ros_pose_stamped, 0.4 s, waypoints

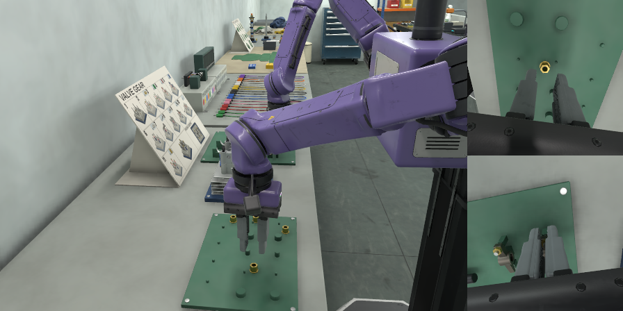R 374 -206 32, 0 0 -100, 4 100 0, 9. L 419 343 64, 0 0 -100, 99 -13 0, 24. Base. Camera 379 941 496, 11 -91 -39, -99 -11 -3
right_pose: {position: {x: 0.3735, y: -0.2063, z: 0.0320}, orientation: {x: 0.018, y: 1.000, z: 0.001, w: 0.002}}
right_gripper: {position: 0.0091}
left_pose: {position: {x: 0.4188, y: 0.3430, z: 0.0640}, orientation: {x: -0.753, y: -0.658, z: -0.002, w: 0.002}}
left_gripper: {position: 0.0241}
base: {forward: 0.0000, left: 0.0000, turn_left: 0.000}

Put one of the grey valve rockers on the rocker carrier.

right_pose: {position: {x: 0.3742, y: -0.2045, z: 0.0544}, orientation: {x: 0.018, y: 1.000, z: 0.001, w: 0.002}}
right_gripper: {position: 0.0067}
left_pose: {position: {x: 0.4187, y: 0.3428, z: 0.0641}, orientation: {x: -0.753, y: -0.659, z: -0.002, w: 0.001}}
